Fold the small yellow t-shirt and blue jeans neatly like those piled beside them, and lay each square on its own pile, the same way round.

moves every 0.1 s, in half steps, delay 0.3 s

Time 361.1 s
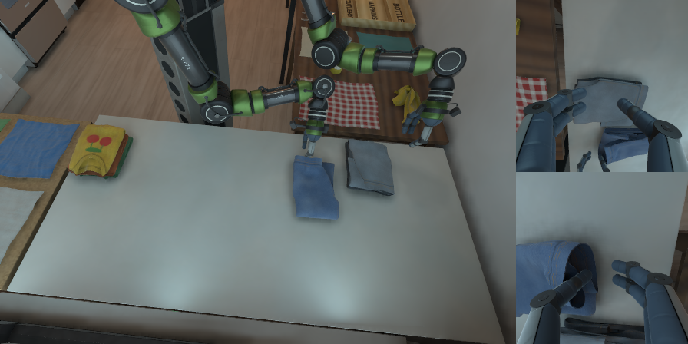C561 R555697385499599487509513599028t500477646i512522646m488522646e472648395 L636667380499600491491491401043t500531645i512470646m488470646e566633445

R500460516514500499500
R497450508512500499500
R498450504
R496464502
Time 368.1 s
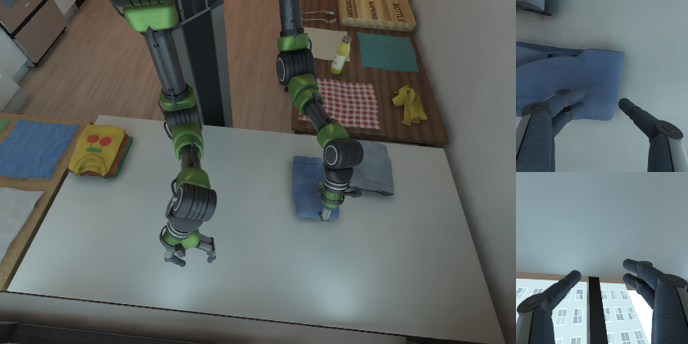C561 R464681282517595473597489524059t500461646i512538647m488537646e449651382 L559691327501599511491511401047t500532645i512468646m488469646e535634421

R392506490496524502500 L498522500
R388506494496524504500 L498522500
R382508499496526504500 L500522502
R379508505496526504500 L500522502
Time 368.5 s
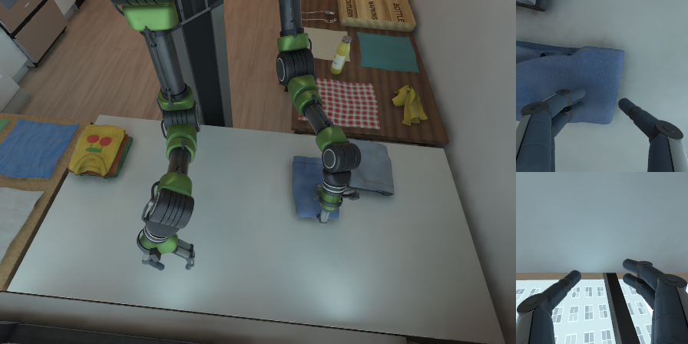C561 R451683279514594469598490515059t500461646i512538647m488537646e448651381 L559694326501599511491511401047t500532645i512468646m488469646e535633421

R378508511496526504500 L500524502
R378508517496526504500 L500522502
R379508523496526504500 L500522502
R383508527496526504500 L500520504
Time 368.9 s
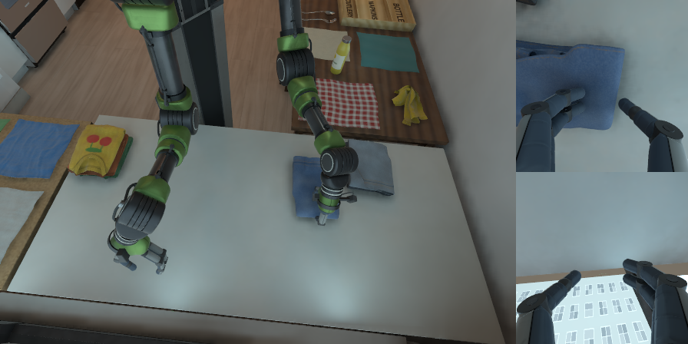C561 R429684278508593465600491499059t500461646i512538647m488537646e447651381 L559698326501599511491511401047t500532645i512468646m488469646e535633420

R387506532496524504500 L500518504
R392506534496524504500 L500514504
R398506537498522504500 L500512504m500499500
R406506537498520504500 L500510502
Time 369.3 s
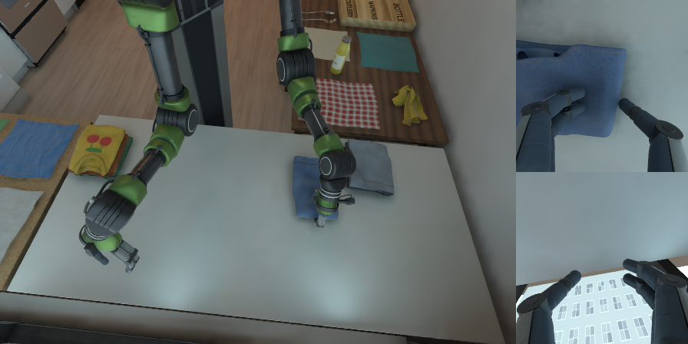C561 R408686280501593462598492484059t500461646i512538647m488537646e445651381 L559702326501599511491511401047t500532645i512468646m488469646e535633420

R416506538498518504500 L500508502i500500501
R426504537498516504500 Lm500499501
R437504534498516504500 Li500501501m500499501
R449502529500512504500
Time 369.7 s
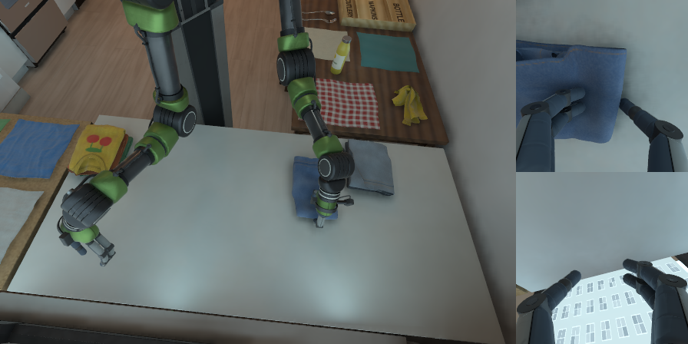C561 R391687286495592461596493472059t500461646i512538647m488537646e443651381 L559704326501599511491511401047t500533645i512468646m488469646e535632419

R468502521500508502500 Lm500499501
hold
R495498506
hold
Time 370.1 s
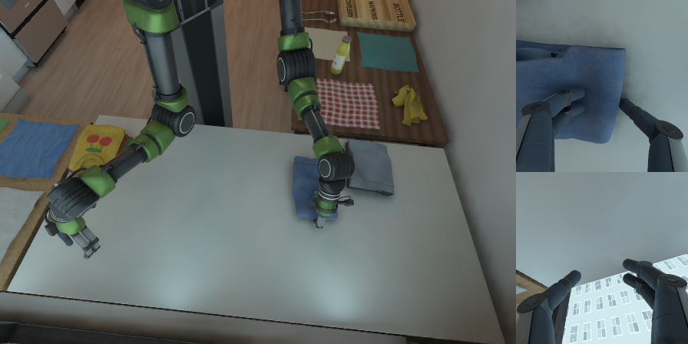C561 R379688292490591460593494463059t500461646i512538647m488537646e443651382 L559704326501599511491511401047t500533645i512467647m488468646e536632419

R500498502 Li500502500
hold
L499506506500500500500t500499500m500501500
L499504508504500500500t500493499i500506499m500505499
L499504510508500501500t500496500i500505500m500505500
L501504510t500499500i500502500m500501500
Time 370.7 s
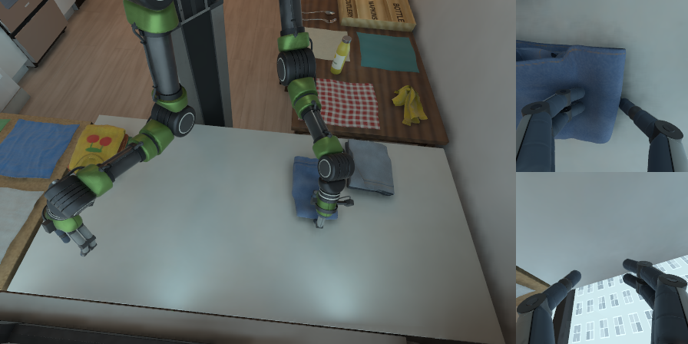C561 R377689293489591461592495462059t500461646i512538647m488537646e442651382 L559704326501599511491511401047t500533645i512468647m488468646e536632419

L501504510506500501500t500493499i500507500m500506500
L499504510504500500500t500486496i500511498m500511498
L499504512506500501500t500484495i500513497m500512497
L499504512506500501500t500487496i500512497m500512497
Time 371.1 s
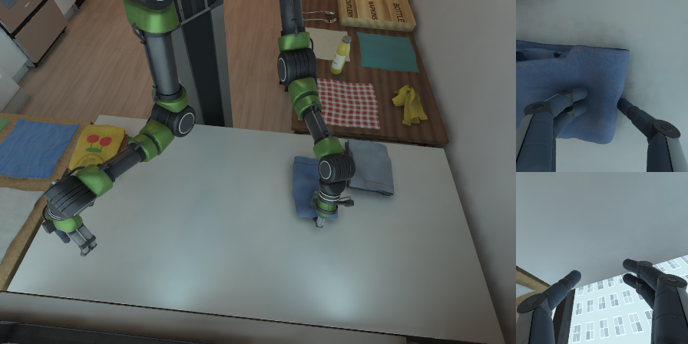C561 R377689293489591461592495462059t500461646i512538647m488537646e442651382 L559704327501599515491515402041t500529645i512471646m488472646e536631417

L501502510506500499500t500491498i500511498m500510498
L501502508506500499500t500493499m500508499
L501502508508500499500t500494499i500508499m500507499
L499502510508500499500t500493499i500507499m500507499
